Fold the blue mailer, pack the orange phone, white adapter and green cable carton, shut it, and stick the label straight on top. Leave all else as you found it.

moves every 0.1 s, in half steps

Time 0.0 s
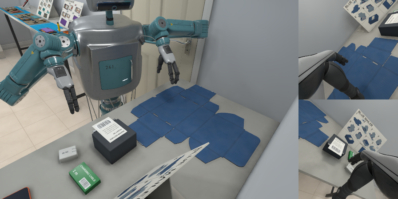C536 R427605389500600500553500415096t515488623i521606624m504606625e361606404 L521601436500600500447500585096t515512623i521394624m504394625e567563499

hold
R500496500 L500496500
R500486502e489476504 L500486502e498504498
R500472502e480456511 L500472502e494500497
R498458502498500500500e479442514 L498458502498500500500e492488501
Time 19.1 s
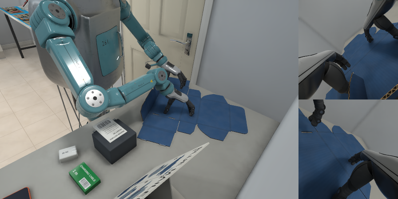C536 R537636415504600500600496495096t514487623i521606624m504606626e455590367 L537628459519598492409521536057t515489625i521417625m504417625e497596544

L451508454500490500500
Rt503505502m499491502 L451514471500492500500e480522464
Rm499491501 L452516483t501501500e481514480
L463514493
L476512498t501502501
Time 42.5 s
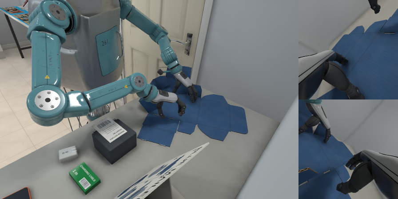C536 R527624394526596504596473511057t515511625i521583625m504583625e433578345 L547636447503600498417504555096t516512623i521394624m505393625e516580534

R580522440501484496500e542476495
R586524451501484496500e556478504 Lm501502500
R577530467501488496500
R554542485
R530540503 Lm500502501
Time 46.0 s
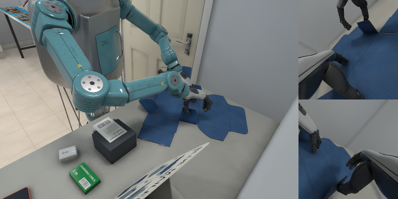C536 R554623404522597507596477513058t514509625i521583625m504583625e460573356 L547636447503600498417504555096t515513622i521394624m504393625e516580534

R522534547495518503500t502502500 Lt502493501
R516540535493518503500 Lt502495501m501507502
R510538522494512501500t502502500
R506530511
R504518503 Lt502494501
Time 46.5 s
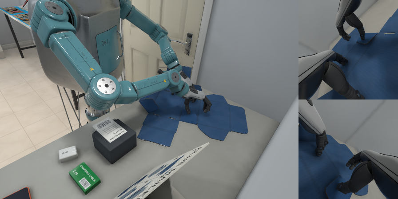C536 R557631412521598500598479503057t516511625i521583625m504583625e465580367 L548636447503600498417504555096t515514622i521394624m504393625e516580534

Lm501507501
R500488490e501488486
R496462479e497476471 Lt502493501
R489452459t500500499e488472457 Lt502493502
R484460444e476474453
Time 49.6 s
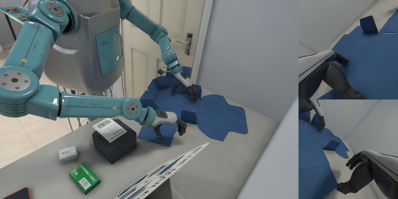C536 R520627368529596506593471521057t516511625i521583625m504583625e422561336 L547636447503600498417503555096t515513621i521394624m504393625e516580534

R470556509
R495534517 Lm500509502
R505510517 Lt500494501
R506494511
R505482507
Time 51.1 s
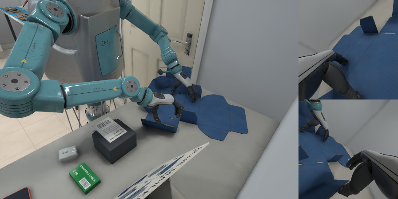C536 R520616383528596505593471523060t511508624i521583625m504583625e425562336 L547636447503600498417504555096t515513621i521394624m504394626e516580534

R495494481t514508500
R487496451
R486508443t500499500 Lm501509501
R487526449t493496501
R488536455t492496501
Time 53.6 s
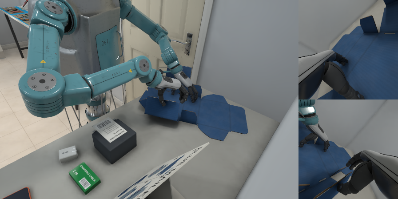C536 R526607399519598509597480516058t514510624i521583625m504583625e440564340 L548636447503600498417503555096t515513621i521394624m504394625e516580533

R529486576496506501500t502502501
R529498574496506501500e573522546
R526508568493506503500
R524514559493506503500t502502500
R518516546496504501500
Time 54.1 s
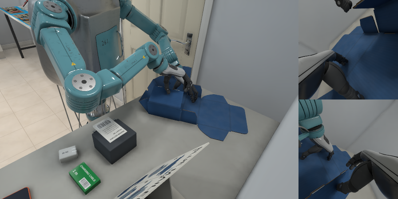C536 R532606417517598503598482512057t515511625i521583625m504583625e458570352 L548636447503600498417503555096t515513622i521394624m504394625e516580533

R512512523
R504504503
R499490486t500501499
R496474479t500500499
R499454484
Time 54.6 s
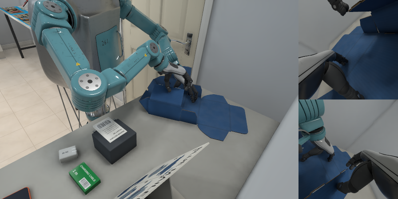C536 R533605418517598502598482511056t516512624i521583625m504583625e459570353 L548636447503600498417503555096t515513622i521394624m504394625e516580533

R501450494t500499500
R502468500
Rt499499500 Lm501508503
hold
hold
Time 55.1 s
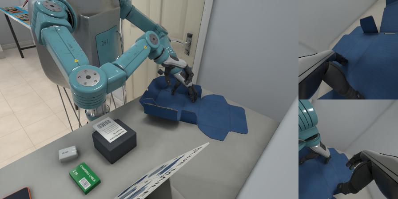C536 R532597417518598502598482511057t515511624i521583625m504583625e460567352 L548636447503600498417504555096t515513622i521394624m504394626e516580534

Lt501495501m501508502
hold
hold
Lm501508501
R504502499
Lm501507501
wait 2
R500502500 L493528507
R496502501 L488528508 B503501499
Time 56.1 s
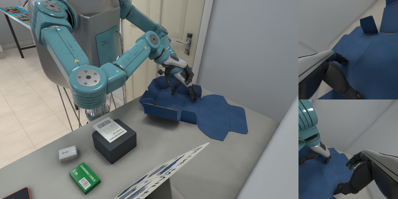C536 R532597417518598502598482511057t515511624i521583625m504583625e460567352 L548636447503600498417503555096t515513622i521394624m504394625e516580534

R489502504 L482528511 B507501498
R486502508 L477528514502498502500 B510501498
R482502509 L473528515 B512501497
R480502511500498502500 L470528517 B513501497
R478502510 L468528517 B513501497
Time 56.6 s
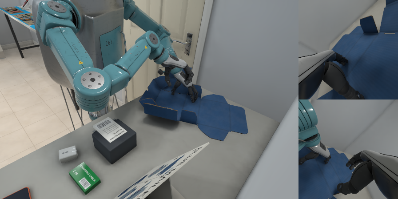C536 R532597417517598502598482511057t515511624i521583625m504583625e464568351 L548636447503600498417503555096t515513622i521394624m504393625e520581534

R478502510500498500500e497498495 L468528517502498502500 B513501497
R480502509 L470528517 B512501496
R484500507 L475528516 B510501497
R487502506 L479528512 B508501498
R493502505 L486528510 B505501499
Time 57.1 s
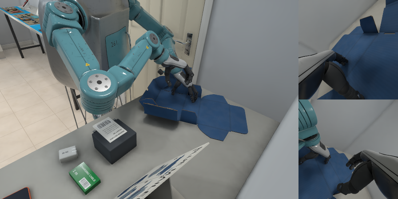C536 R532597417518598502598482511057t515511624i521583625m504583625e467568349 L548636447503600498417503555096t515513622i521394624m504394625e525582535

hold
hold
hold
L495528505
hold
hold
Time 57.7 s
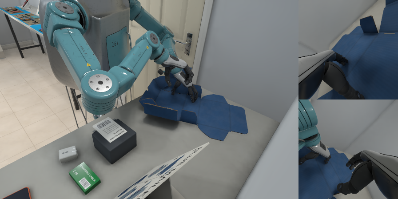C536 R532598417518598502598482511057t515511624i521583625m504583625e468568349 L548636447503600498417503555096t515513622i521394624m504393625e526583535

L502502500500500500500m501508502
Lt500495501
Lm501508501
L498504502t499501501m500503500
Lm500502500
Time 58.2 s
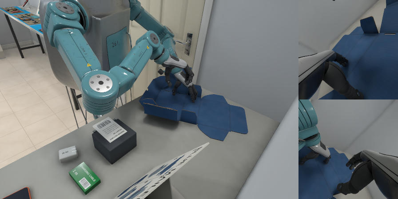C536 R533597417518598502598482511057t515511624i521583625m504583625e468568349 L548636447503600498417504555096t515508623i521394624m505400626e526583535

Lt500502500m500499500
Lm500498500
R495504503500500502500t500498501i500502500m500503500 L500506502t501500499m499496499
R468522521499506514500t500492501i500508500m500508500 L497516506502500502500m499495499
R437542541499512526500t500487500i500513500m500513500 L495526507t501499500m499495499
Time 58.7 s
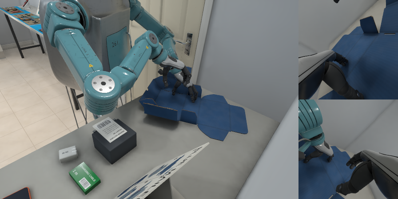C536 R530599419514599502599486509063t515508625i521586626m504586626e469569350 L548636446503600498417503556096t515510622i521394624m504397625e526583535

R423550553500514533500t500488500i500512500m500511500 L492528509502500502500t501497501m500496500
R425550555500514535500 Lt502497501m500496500
R427552554499514536500t500497500i500502500e530536556 Lm500496500
R432556551498514534500e520538555 L497528508502500500500
R446572539498510524500e499542540 Lm500496501
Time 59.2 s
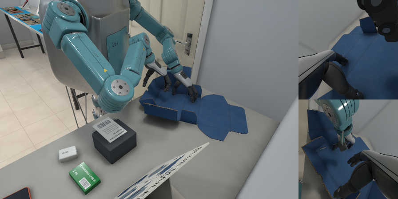C536 R507614434482598501598518495086t515496625i521598626m504597626e475579364 L547636447501600499417502556096t515508623i521394624m504395625e526583535

R461586525499506514500e480542523
R477586512501502508500 Lt503499501
R493572503 Lm500495500
R511544496
R524518490 Lt503499500
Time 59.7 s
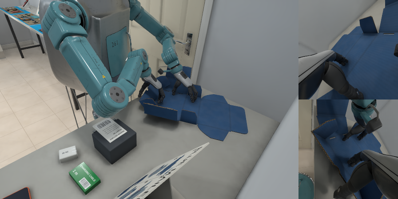C536 R504631436477597501597523494086t515496625i521598626m504597626e470587366 L547636447502600499417502556096t515507623i521394624m504395625e526583535

R532504490
R533502488 Lm500495500
R535502488t500502500 Lt503499500m500495500
R533506488t500504501
R522512492 Lt504500501
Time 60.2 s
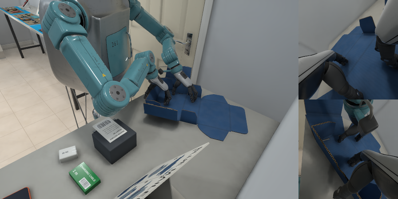C536 R511632433477597501597523494087t515495624i521598626m504597626e471585366 L547636447502600499417502556096t515507623i521394624m504394625e526583535

R509520496t500503500 Lm500495500
R502522498
R500526500t499502500m500502500 Lt504499500
hold
Rm501504500 Lm500498500
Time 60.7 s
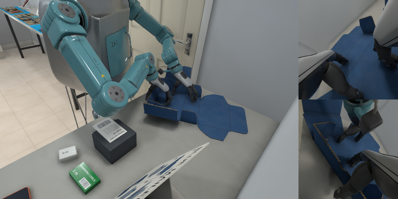C536 R512633433480598502598520494084t515496624i520596626m503595625e471586365 L547636447501600499417502556096t515507623i521394624m504391625e526582535

R498524498i501502499m501505500 Lm500499500
Ri501503499
Rm501506500
Ri501504500m501507501 Lm501500500
Ri502504500 Lm500501500
Ri502505500m501508501
Ri502505499m501509500 Lm500501501
Rt501500500 Lt505499500m500502501
Ri502506498m501510500
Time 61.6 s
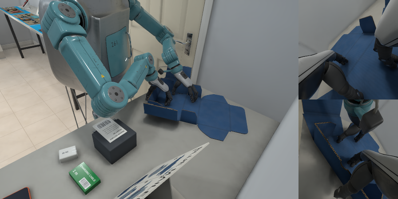C536 R512633433481598502598519493083t515497624i521596626m504595625e470586365 L547636447501600499417502556096t515508623i521394624m504392625e526583535

hold
Rt500499501i502506499m501511501 L497516506500500500500t501488503i500509501m500507501
R498522498t500499500i502506499 L497496506500502502500t500483502i500515501m500513501
Rm501512501 L499478504499508506500t499483502i500514501m500514501
Rt500501500i501505499 L506464501498516510500i500512500m500513500
Rm501513501 L506460499499524514500t499493500i500512500m500512500
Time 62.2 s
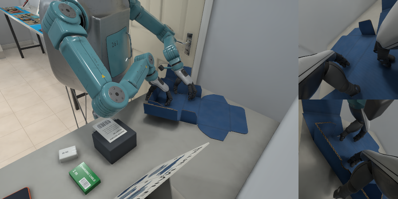C536 R512634433481598501598519493087t515496624i523601624m504594625e470586365 L546632448497600499421498561067t515491625i521411626m504405625e527580537

Ri499501500m501514500 L506462499499526516500t500494500i500511500m500512500
Ri499497501m500515500 L506464499499526516500t500494500i500512500m500512500
Ri499496501m500516500 L510464502499526516500t500492500i500505500m500512500e521460510
Ri499495501e500498498 L514466503499526516500t500493500i500505500m500511500e519460508
Rt499501500i499494501m500517500 L519470506499524516500t501491498i500508498m500503499
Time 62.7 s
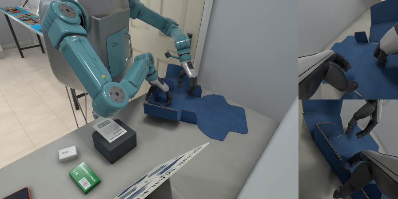C536 R512634433481598501598519494087t515496625i522601625m504594625e471586365 L547622448483599501439489578041t515481625i521425626m504424625e532570539

L525474509499524518500t500501500i500502500m500501500
Ri499494501m501518500 L530482512499526518500t500497499i500502500m500502500
Rt500501500m501519500 L534488514499526516500t501487497i500507499m500507499
Ri499495501 L536494515499526516500t500499500i500499500m500502500
Rm501520499 L536500513499526516500t500504501
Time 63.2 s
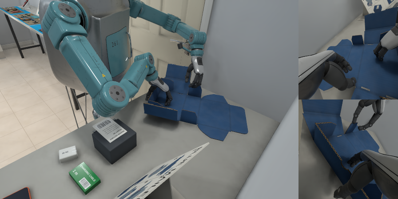C536 R512633433481598501598519494084t515497625i521597625m504595625e471585365 L554617452469595505460482590024t516471623i521433624m504430625e535565538

Rm501521499 L539508511499526516500
L537514509499526516500
Rm500522499 L533522506499526516500
L530530501499526516500
Rt501500499m500523498 L527534497499524516500
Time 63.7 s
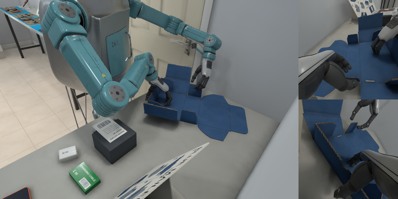C536 R512633433481598501598519493083t515497625i520595626m504595625e471585365 L562621454458590513485479597035t515478624i521428625m504428625e537566526

Ri501500500 L523536494499524514500
Ri501501500m501523498 L520536493500520510500
Rt500499500 L518534493501514508500
Ri500502500m501524497 L515530497501508504500
Ri500502500 L511522496504502499500t500495500i500504500m500505500
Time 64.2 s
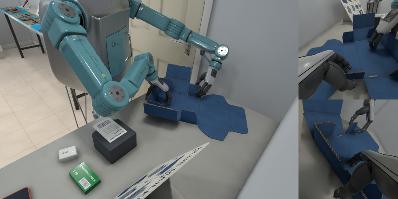C536 R512633433481598501598519493084t516496624i521595626m504596625e471585365 L566629453451585519502480598035t515478624i521428625m504428625e536565504

L506512489511500494500
Ri500501500m500521498 L503506486513500494500t500495500i500504500m500505500
Ri500501500 Lt500496500i500504500m500505500
Rt499500501m500520498 Lt500496500i500504500m500505500
Ri500501500 Lt500496500i500504500m500505500
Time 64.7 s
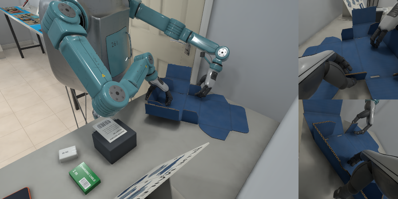C536 R512633433482598501598519494088t515495624i521597626m504599625e471585365 L566630451454585525502473596021t516472624i521434625m504436625e535564500

Lt500496500i500504500m500505500
Ri500502500m500513500 Lt500496500i500504500m500505500
Rt501506501i500498500m500501501 Lt499495500i500504500m500505500
Rt501512502i500494501m500496501 Lt499495500i500504500m500505500
Rt501518502i500491501m500494501 Lt500495500i500504500m500505500
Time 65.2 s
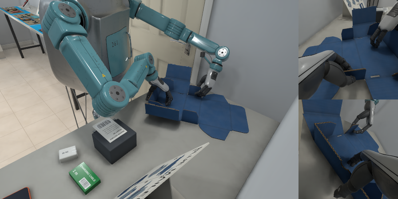C536 R513633433482598501598518494084t515497625i521596626m504597625e471585365 L566630451454585524502473596010t515467625i521440625m504443625e535564500

R494524497500500510500t500512501i500493501 Lt500494500i500505500m500505500
Rt500504499i500496500m500498500 Lt500499500i500505500m500501500
Rt500497499i500498500 Lt500500499i500505500m500500499
Rt500495499i500499500m500499500 Lt500498499i500504500m500502499
Rm500498500 Lt501485495i499506497m500506497
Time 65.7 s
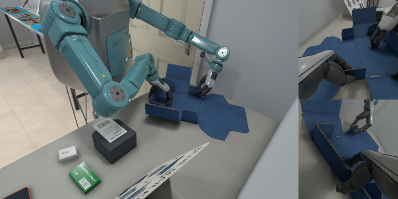C536 R513634433482598502598518494071t515507625i521593626m504594625e471585365 L566630451454585524502473596004t515465625i521447626m504445626e535564500

Rt500497499 L502500498501500496500t503473490i499512494m500510496
Rt500497499 L496496501496500487500t504465483i499517490m501514493
Ri500499499 L491490504494500479500t505468484
Ri500498500m500499500 L487486506491500474500m501515492e509504605
L485484505489500470500t506470485e502498598
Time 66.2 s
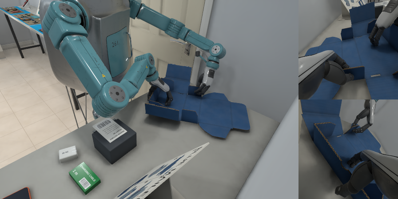C536 R513634433482598502598518494075t515503624i521594625m504592625e471586365 L565629451466592522499477597000t514459624i519449624m506445626e537566516

Rt500501500i500497500 L480484507488498467500
L480484507486498465500
Ri500498500 L479486506486500465500
L477486504486502465500
L475488504488500465500
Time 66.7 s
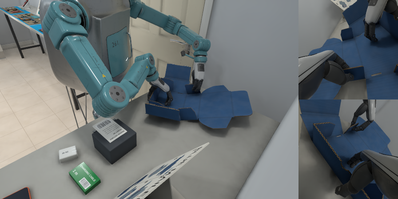C536 R513634433482598502598518494073t515503624i521593625m504591625e471586365 L561626453497599511493489599000t513460624i519449624m506445626e535567537

L475490505488500465500
Rt500499500 L475492505488500465500
L475494505488502465500
Rm500500501 L473496505486502465500
L473498505486500465500
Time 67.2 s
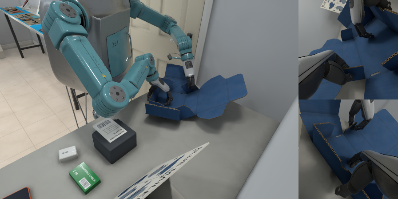C536 R513634433482598502598518494074t515502624i521593625m504591625e471585365 L557625455525597501491501600000t513460624i519449624m506445626e529569549

L473500505488500463500t508470485m499515492
L475502505488500463500
L475504505488500465500m498516491
L475508505488500465500
L475510505488500463500
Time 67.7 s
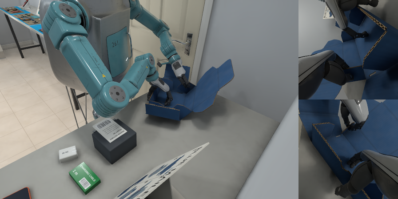C536 R513634433482598502598518494074t515502624i521592625m504590625e471586365 L551625456554583491494515599000t513460624i519449624m504446626e518579556

L477510506488500463500t511469485m503513493e445540520
L478512508486500463500e442540518
L479514506486500463500
L477518506488500463500m500515492
L479520504488498463500m500516491
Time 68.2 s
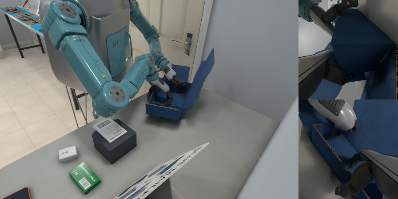C536 R513634433482598502598518494073t515502624i521591625m504589625e471585365 L547626458580557482502528596000t512460624i519450624m504445626e503589561

Rt500502500i500499500m500499500 L481522505491500472500m501515492
Rt500499500i500502500m500503500 L483526503497500483500t507468484m505513493
Rt500494500i499510500m500511500
Rt500492500i499510500m500513500
Rt500492500i499512500m500513501
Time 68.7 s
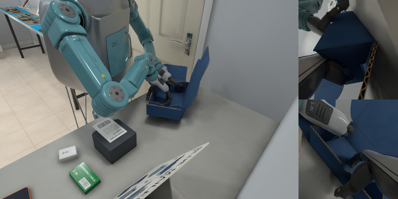C536 R512634434481598502598519494077t515499624i521590625m504591625e471586365 L544627458587546480506531595000t510459623i519449624m505445627e496594561

Ri500513499m500511501 Lt509471485i501519490m500514492
Ri500513498m500511500
Ri500514497 L502514500
R501524494t500502500i500515496 L500514502502496500500
Rt500503500i500515496m499510500 L495514505502492500500t510471485i500519490
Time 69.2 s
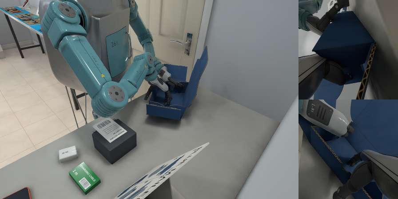C536 R512633434482598502598518494087t515493624i521593627m504597625e470586365 L544627458587545481505532595000t511459623i519449624m505445626e495594561

Rt500503500i500515496 L491514506502492500500
Rt500502500i500511497 L488514508502492500500
Ri500500501 L486514510502490500500
Rt500502500i500492502m499513501 L484514509500490500500
Rt500502501i500489503m499513502
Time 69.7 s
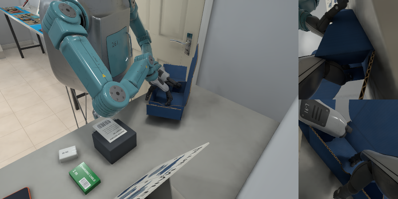C536 R512634434481598502598519494090t515495624i521606624m505594624e471586365 L542628460588546487497532595000t512459623i521450624m505445626e492596560

Ri500490502m499514502 Lt510470485i498517491
Rt500502501i500491501m498516501
Ri500492501
Rt500503500m498517500 Lt511470485
R489510496t501497500i500500501m498524499
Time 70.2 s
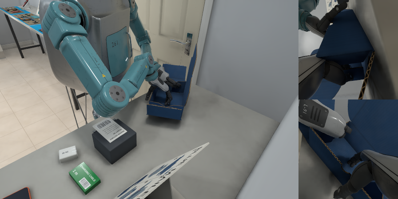C536 R512634434482598502598518495084t515496624i521595626m505594625e471586365 L541628461588546488497532595000t512459623i522450624m505445626e492596560

R476486498t501494499i500506500m497527498
R470456499i500508499m497526496
R471424505i500506499m499506498 Lt512469484
R484404497501490504500t500508501i500494500m502485502e528462491 L497512504502498498500
R508398479502472502500t500514501i500487501m502476503
